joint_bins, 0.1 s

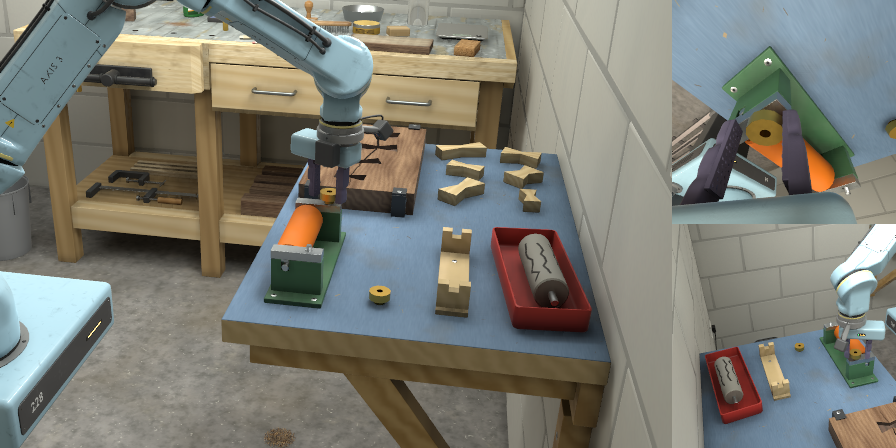R joints -38 34 -10 90 -11 66 123, 527 287 88, -1 1 -100, 90 -43 -1, 38. Torso joints 460. Camera 683 -867 571, -12 90 -42, 99 15 3

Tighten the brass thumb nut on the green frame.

132 129 134 126 125 129 109 135 128
